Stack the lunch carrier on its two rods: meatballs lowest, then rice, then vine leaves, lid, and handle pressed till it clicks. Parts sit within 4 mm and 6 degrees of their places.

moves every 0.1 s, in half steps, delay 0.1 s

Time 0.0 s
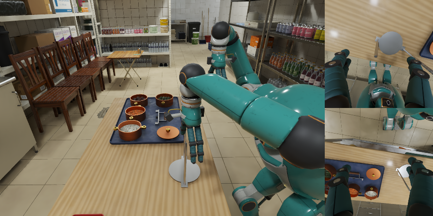C527 R558580459500600500520500402126t500425646i512574647m488574647e590538524 L520599380499600500481500598126t500575645i512426647m488426647e563554320

hold
R500496500 L500496500
R502484501e519476494 L502484501e496502500
R502470501499500502500e533454491 L502468501e494496500
R503458499e536442490 L500456500499500502500e495482502
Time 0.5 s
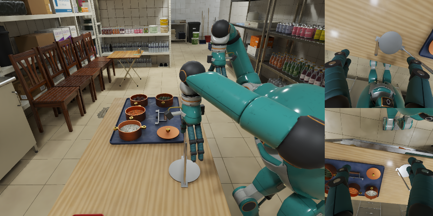C527 R558577459500600500520500402126t500425646i512574647m488574647e591536523 L520597380499600500481500598126t500575645i512426647m488426647e563554320

R502450501e535438486 L502448501e498472506
R502446501e534438483 L502446501e502468507
R500452500499500502500e531442486 L500452500e504466506
R500458500e526444488 L500456500499500502500e505466504
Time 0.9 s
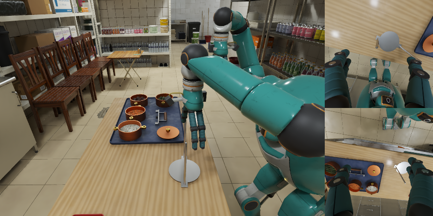C527 R559566459500600500521500402126t500425646i512574647m488574647e599523520 L521585380498600500481500598126t500575645i512426647m488426647e563549322

R502458501e526442488 L500456500e507462505
R502458501e526440487 L502458501e509460505
R500458500499500502500e527440485 L502458501e511460506
R500460500e527440485 L500460500e512460507
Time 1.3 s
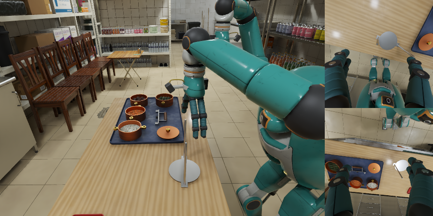C527 R559557459499600500521500402126t500425646i512574647m488574647e605510518 L521575380498600499481500598126t500575645i512426647m488426647e564540323

R500460500e523440485 L500460500e514460508
R500460500e517442489 L500460500e515460510
R500462500e509446493 L500462500e517460511
R498468499e503448493 L498472499e519466512
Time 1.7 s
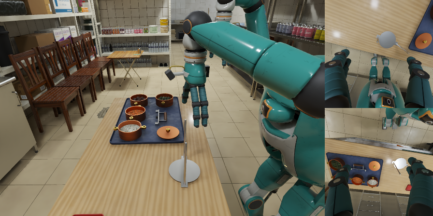C527 R559548459499600500520500402126t500425646i512574647m488574647e610497515 L521566380498600499481500598126t500575645i512426647m488426647e567531325

R494480500501500498500e499450491 L496488499501500498500e518474513
R492496499501500496500e493470491 L494504498e509494510
R494506498e491492496 L496510500501500498500
hold
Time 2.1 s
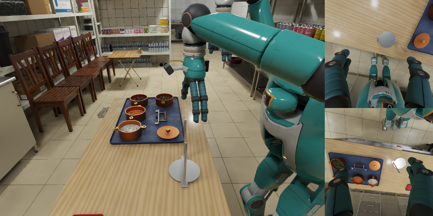C527 R558545459501600500520500402126t500425646i512574647m488574647e610487513 L521564380499600500481500598126t500575645i512426647m488426647e571525328

hold
hold
L503496499
B500498502
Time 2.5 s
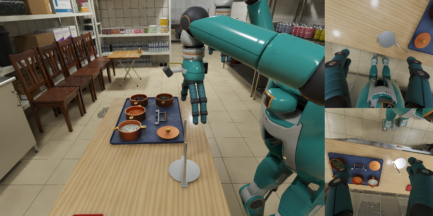C527 R558545459501600500520500402126t500425646i512574647m488574647e609488513 L520565380499600500481500598126t500575645i512426647m488426647e570527328

B502492507
B504485512
B506478518
B507473522
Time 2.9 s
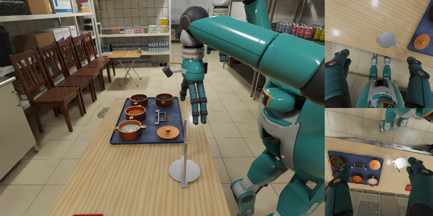C527 R555545460500600500523500403126t500425646i512574647m488574647e606488515 L520565380499600500478500598126t500575645i512426647m488426647e570527329

B508470526
B508468528
R500498500 L500498500 B509467528
B509467527
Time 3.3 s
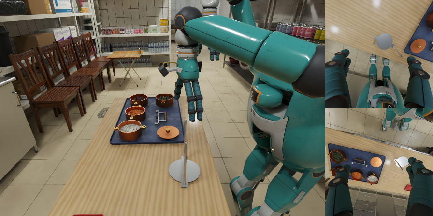C527 R546545466500600500531500405126t500425646i512574647m488574647e593488524 L516565384499600500470500596126t500575645i512426647m488426647e571527336

B508470525
B506474522
B505480518
B504486512
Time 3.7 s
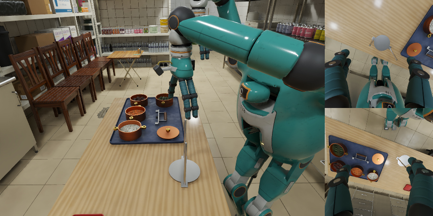C527 R536545471501600500537500407126t500425646i512574647m488574647e578488532 L513565387499600500464500593126t500575645i512426647m488426647e571527343

B502493506
hold
hold
hold
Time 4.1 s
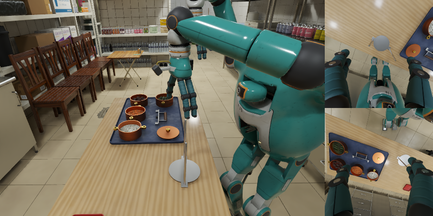C527 R534545472500600500539500408126t500425646i512574647m488574647e574488534 L512565387499600500462500593126t500575645i512426647m488426647e571527345

hold
hold
hold
R497496501499498502500
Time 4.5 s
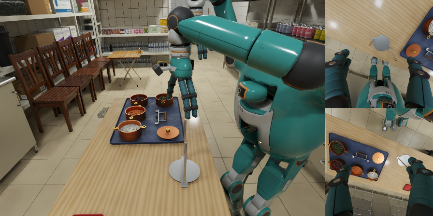C527 R534545471500600500539500408126t500425646i512574647m488574647e574488534 L512564387499600500462500593126t500575645i512426647m488426647e571527345

R487490506497496503500
R474482513493494506500
R459472523489490511500e500514523
R449464532488486515500e501518530
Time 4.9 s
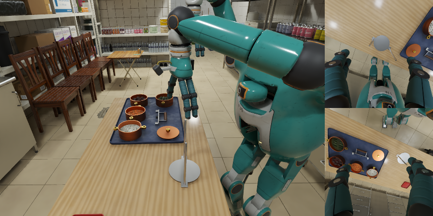C527 R530542473497600497542498409126t500425646i512574647m488574647e573489536 L512564387499600500462500593126t500575645i512426647m488426647e571527345

R439458541488484519500e497524535
R427454556488482521500e494530543
R420454570487480523500e491536546
R414456585490480526500e488542549
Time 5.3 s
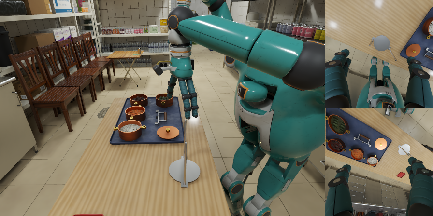C527 R515533483485598485554496416126t500425646i512574647m488574647e573494544 L512564387499600500462500593126t500575645i512426647m488426647e571527345

R409464600492480527500e482550547
R406474612494478528500e479556545
R405492622499480525500
R407508627504480523500
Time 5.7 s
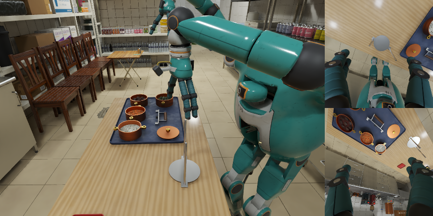C527 R495526505470592475567502426126t500425646i512574647m488574647e569505555 L512565387499600500462500593126t500575645i512426647m488426647e571527345

R410530631507480520500
R413552628511478515500
R417572618515476510500e452566514
R422590605519474507500e447566505
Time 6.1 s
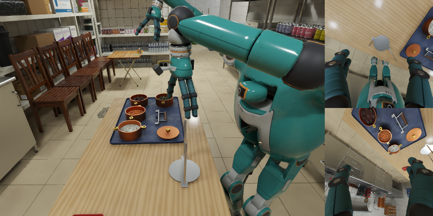C527 R475534532463589473578514439126t500425646i512574647m488574647e560520562 L512564387499600500462500593126t500575645i512426647m488426647e571527345

R430604589521472501500e446566497
R437610570523470496500e444560485
R445614554522468491500
R456608537523466490500
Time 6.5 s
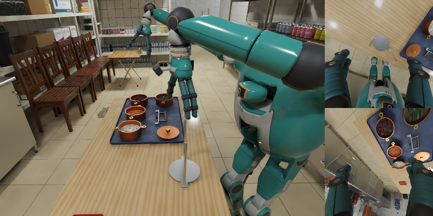C527 R461557550469593478590521461126t500425646i512574647m488574647e548535561 L512565387499600500462500593126t500575645i512426647m488426647e571527345

R466606523524464488500
R472596513522464487500
R477584504520464486500
R481572499520466486500
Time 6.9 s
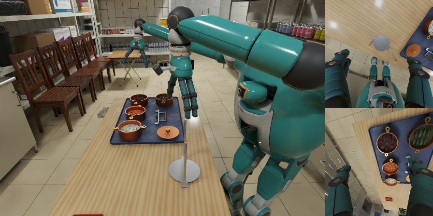C527 R454579554483598486598515490126t500425646i512574647m488574647e535545554 L512564387499600500462500593126t500575645i512426647m488426647e571527345

R487558495518468486500
R492546493516472487500
R495536492512476490500
R497528492510480491500
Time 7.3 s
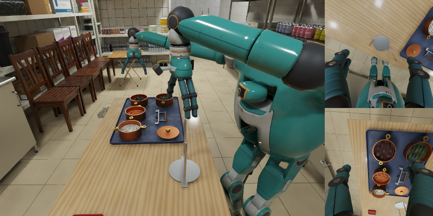C527 R452591553496600496599505515126t500425646i512574647m488574647e527549545 L512564387499600500462500593126t500575645i512426647m488426647e571527345

R498518495507486494500
R497510497504492495500
R499504497503496499500
hold
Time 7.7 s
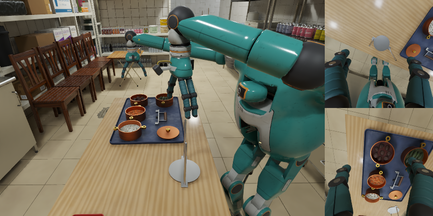C527 R451595552500600500597500524126t500425646i512574647m488574647e524550541 L512564387499600500462500593126t500575645i512426647m488426647e571527345

hold
hold
R500516500
R500534500
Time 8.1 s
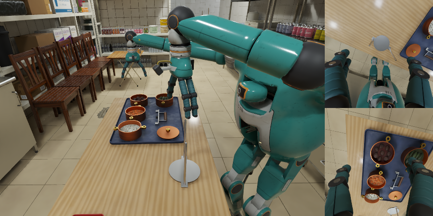C527 R451595552500600500597500524126t500425646i512574647m488574647e524550541 L512564387499600500462500593126t500575645i512426647m488426647e571527345

R497552501
R497566501
R498570499
R500564500
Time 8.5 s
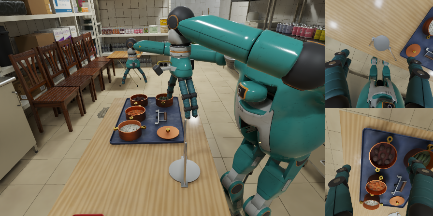C527 R451608552500600500597500524126t500425646i512574647m488574647e525555542 L512564387499600500462500593126t500575645i512426647m488426647e571527345

R500550500
R500534500
R500516500
R500504500
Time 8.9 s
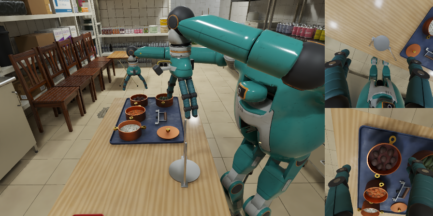C527 R451617552500600500597500524126t500425646i512574647m488574647e526560543 L512564387499600500462500593126t500575645i512426647m488426647e571527345

hold
hold
R511502493
R522508487500498500500
R523522490
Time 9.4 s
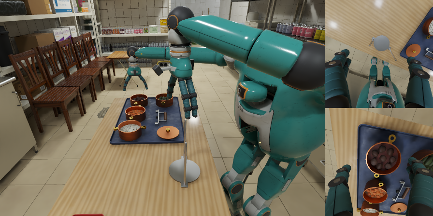C527 R453618551500600500597500525126t500425646i512574647m488574647e527561545 L512564387499600500462500593126t500575645i512426647m488426647e571527345

R516536491500498500500
R508546497
R503550499
R500548500
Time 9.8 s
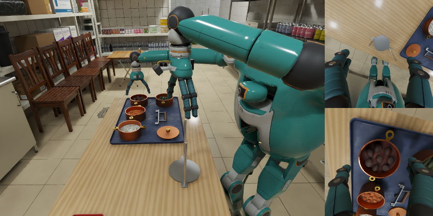C527 R456626550500600500597500526126t500425646i512574647m488574647e531563549 L512564387499600500462500593126t500575645i512426647m488426647e571527345

R500542500
R498534499
R500526500
hold
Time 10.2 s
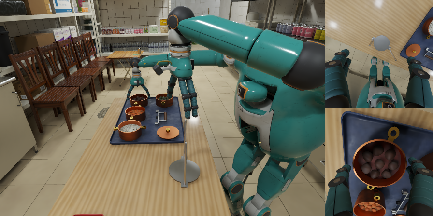C527 R456634550500600500597500526126t500425646i512574647m488574647e530568548 L512564387499600500462500593126t500575645i512426647m488426647e571527345

R500504500
hold
hold
Rt500508500i500492500m500492500 L509498488e512488490
R500502500t500512500i500488500m500488500 L519494477e523478479
